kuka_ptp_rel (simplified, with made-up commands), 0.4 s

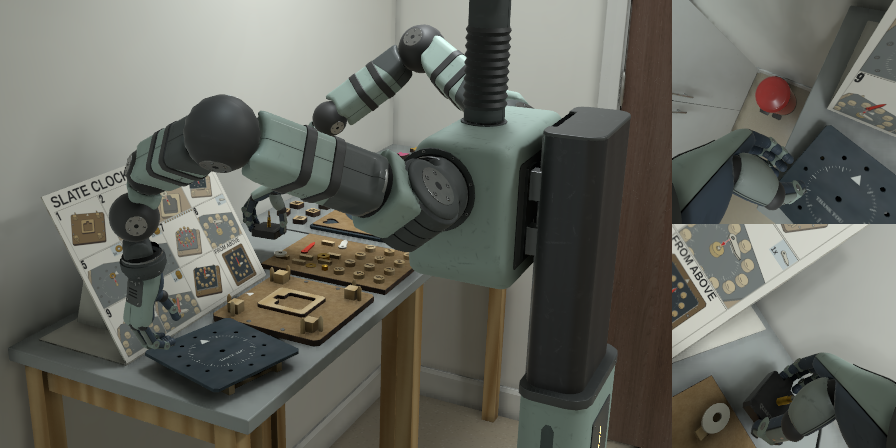R joints 121 31 28 94 21 6 -37, 597 -231 64, 0 -1 -100, 99 16 0, 60, tips 13 4 105, 18 72 106, 3 81 105, -10 72 102. L joints 138 50 25 106 55 -28 32, 431 305 103, -17 -68 -71, -18 -69 70, 23, tips 13 -22 105, 18 -57 105, 3 -57 105, -10 -58 102. Torso joints 716. Base. Camera -424 1337 741, 45 -83 -34, -88 -48 0

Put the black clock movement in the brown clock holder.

R: PTP_REL {A1 2.80, A2 -5.77, A3 5.41, A4 17.20, A5 10.31, A6 13.56, A7 18.42}
R: GRIP(44.3)
R: SET_thumb({thumb_x -1.3, thumb_y -5.4, thumb_z 1.0})
R: SET_index({index_x 0.5, index_y 2.9, index_z 0.4})
R: SET_middle({middle_x 0.5, middle_y 4.7, middle_z 0.2})
L: PTP_REL {A1 -0.12, A2 0.01, A3 0.00, A4 -0.01, A5 -0.08, A6 0.09, A7 0.01}
L: GRIP(23.2)
